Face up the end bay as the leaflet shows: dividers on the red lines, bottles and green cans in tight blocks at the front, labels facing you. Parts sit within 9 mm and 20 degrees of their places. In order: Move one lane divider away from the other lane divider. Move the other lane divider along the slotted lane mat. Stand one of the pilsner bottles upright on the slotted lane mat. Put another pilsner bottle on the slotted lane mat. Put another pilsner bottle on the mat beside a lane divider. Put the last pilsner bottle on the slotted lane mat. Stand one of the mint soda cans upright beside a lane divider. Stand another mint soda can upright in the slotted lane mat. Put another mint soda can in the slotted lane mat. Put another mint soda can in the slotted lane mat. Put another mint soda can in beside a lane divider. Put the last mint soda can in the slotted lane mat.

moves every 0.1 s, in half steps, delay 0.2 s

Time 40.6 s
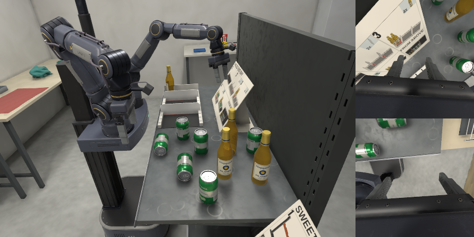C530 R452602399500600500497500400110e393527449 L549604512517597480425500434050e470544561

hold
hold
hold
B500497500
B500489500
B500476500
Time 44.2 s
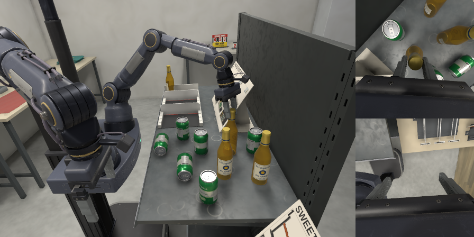C530 R449602334500600500497500400110e390527383 L548620447517597480425500434029e471547496

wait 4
L497484503500496500500
L495466509500490500500
L491448527499478499500
L483442555499466499500
L473446583500460497500
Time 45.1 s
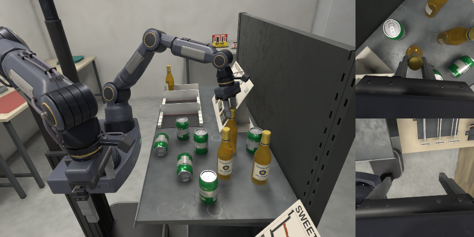C530 R449602334500600500497500400110e390527383 L548617448517597481427500432029e470546496

L467452605501456499500
L463462615500454500500
L463468618500454500500
L462472622500452500500
L462474619500452500500
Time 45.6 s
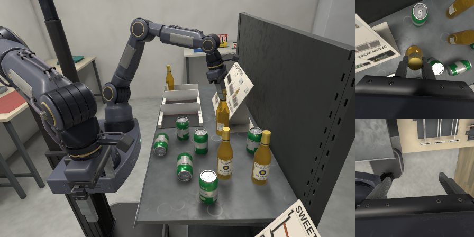C530 R449602334500600500497500400110e390527383 L541605470524597489457500410029e456535506

L460476621500450500500
L460478621500450500500
L462482619500450500500
L462482622500448500500
L460482621500446500500
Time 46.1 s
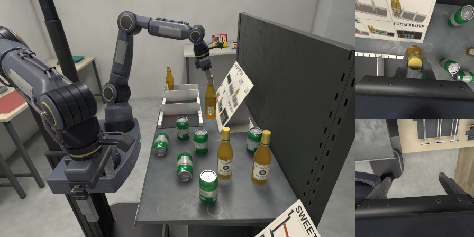C530 R449602334500600500497500400110e390527383 L531600502526597500502500400029e440529517

L460484621500446500500
L460486621500446500500
L463486618501448499500
L462486619501448499500
L459486619500450500500
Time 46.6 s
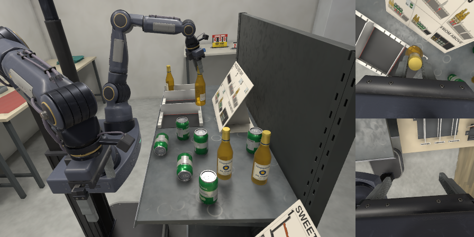C530 R449602334500600500497500400110e390527383 L521596535522597512550500413029e430527524

L459488622500452500500
L460490621501452499500
L462492617501456499500
L462492617500460500500
L460494615501462501500
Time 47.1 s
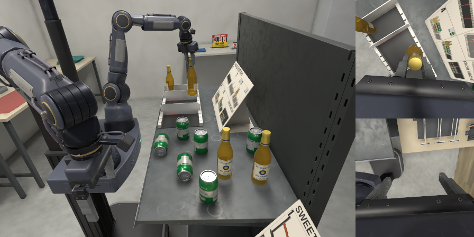C530 R449602334500600500497500400110e391527383 L511594568514597521584499446029e429528528

L460496618503464500500
L462498614503468500500
L460500615503470500500
L465502604503474500500
L469502588501480501500
